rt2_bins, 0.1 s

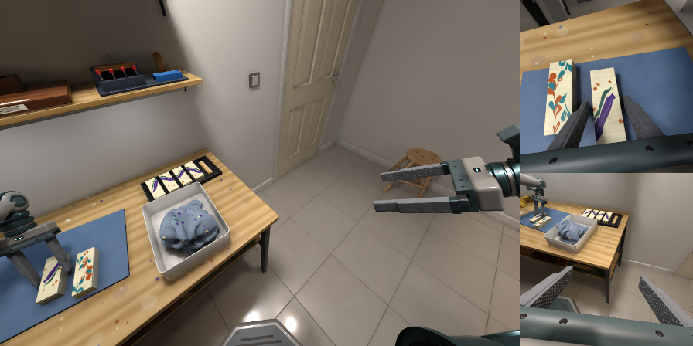R 393 -344 348, 47 63 -62, 74 -66 -12, 128. L 391 661 36, -50 -25 -83, -45 89 0, 66. Base. Camera 136 -7 676, 73 -7 -68, -10 -100 0

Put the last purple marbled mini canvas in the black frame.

0 128 128 128 128 128 128 0 128 128 128 128 128 128 123 128 128 128
